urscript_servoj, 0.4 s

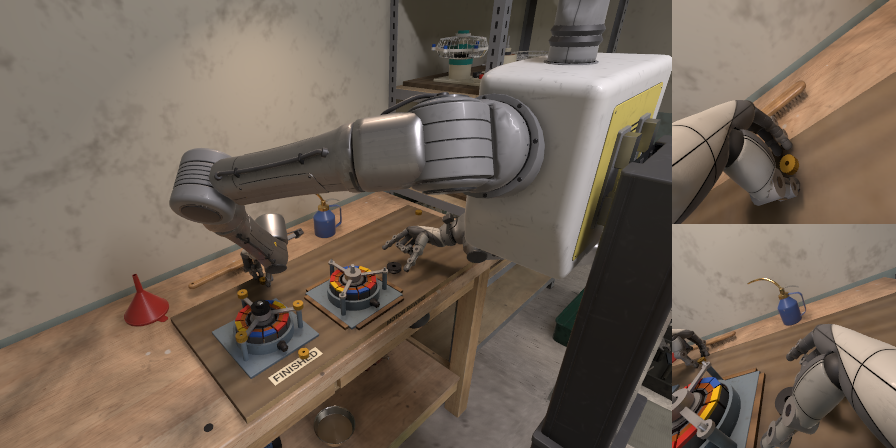R joints -17 25 -35 117 -8 -28 87, 451 -112 74, 28 76 -58, 94 -35 0, 71, tips 9 -8 133, 17 110 135, 7 47 80, -11 43 71. L joints 69 43 -116 86 18 -39 115, 690 195 34, 0 -1 -100, -100 0 0, 39, tips 14 -23 134, 25 -78 135, 7 -78 135, -11 -43 72. Torso joints 933. Base. Camera -173 654 709, 67 -58 -47, -67 -74 -4
servoj([-0.2896, 0.4346, -0.6166, 2.0431, -0.1369, -0.4828, 1.5234]) # right
rq_move(81) # right
set_thumb([0.009, -0.008, 0.133]) # right
set_index([0.017, 0.110, 0.135]) # right
set_middle([0.007, 0.047, 0.080]) # right
set_ring([-0.011, 0.043, 0.071]) # right
servoj([1.2097, 0.7523, -2.0296, 1.5097, 0.3068, -0.6806, 2.0062]) # left
rq_move(160) # left
set_thumb([0.014, -0.023, 0.134]) # left
set_index([0.025, -0.078, 0.135]) # left
set_middle([0.007, -0.078, 0.135]) # left
set_ring([-0.011, -0.043, 0.072]) # left
set_torso([0.933])
set_base([0.000, 0.000, 0.0000])

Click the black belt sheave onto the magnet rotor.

servoj([-0.2884, 0.4269, -0.6152, 2.0186, -0.1306, -0.4616, 1.5212]) # right
rq_move(144) # right
set_thumb([0.012, 0.010, 0.134]) # right
set_index([0.017, 0.092, 0.136]) # right
set_ring([-0.011, 0.044, 0.071]) # right
set_ring([-0.011, -0.043, 0.071]) # left
set_base([0.000, 0.000, 0.0004])
